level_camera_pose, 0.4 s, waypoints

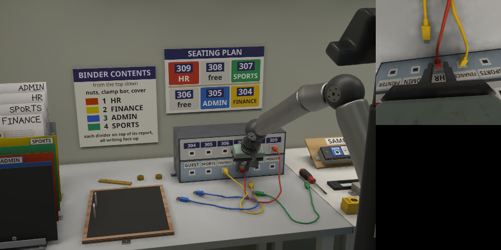R 200 574 1407, -13 84 53, -99 -4 -16, 28. Camera 625, 0 27 96, 100 1 0
R550643602487584553401496484028

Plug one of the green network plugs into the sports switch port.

R551638597484584552403496477028
